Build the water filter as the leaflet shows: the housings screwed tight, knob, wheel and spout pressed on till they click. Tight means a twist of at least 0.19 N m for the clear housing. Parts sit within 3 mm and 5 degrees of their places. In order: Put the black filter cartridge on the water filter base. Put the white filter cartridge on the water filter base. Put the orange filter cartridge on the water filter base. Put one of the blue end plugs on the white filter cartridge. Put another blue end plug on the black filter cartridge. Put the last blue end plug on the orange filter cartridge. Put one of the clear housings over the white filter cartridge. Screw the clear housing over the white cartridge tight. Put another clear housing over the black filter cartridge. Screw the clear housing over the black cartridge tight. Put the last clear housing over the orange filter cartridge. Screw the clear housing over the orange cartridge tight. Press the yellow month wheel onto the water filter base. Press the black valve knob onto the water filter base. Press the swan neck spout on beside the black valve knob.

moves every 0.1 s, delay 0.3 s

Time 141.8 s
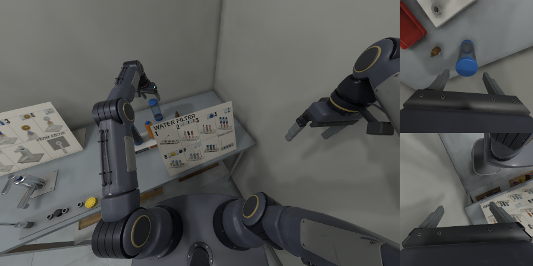C554 R585588309500600500400500493110e563534233 L426638417504596527401500517080e434577323

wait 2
L500512500
L501526502
L501539501
L500541500
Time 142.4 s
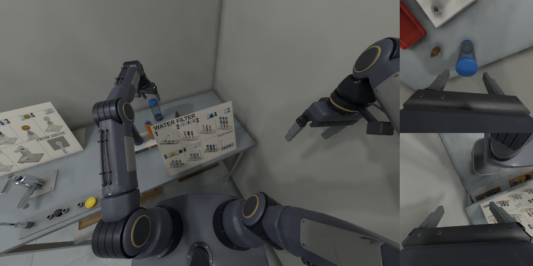C554 R585588309500600500400500493110e563534233 L426638417504596527401500517080e434577323

L499533499
L500522499501500500472
L500510499
hold
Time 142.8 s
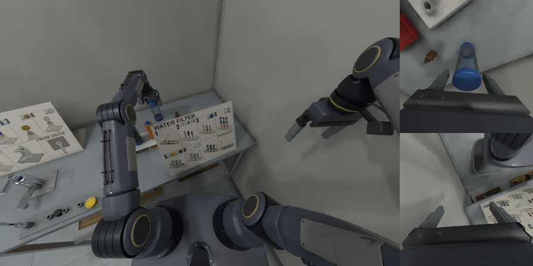C554 R585588309500600500400500493110e563534233 L427654418504596527401500517080e433582326

hold
hold
L500499499
hold
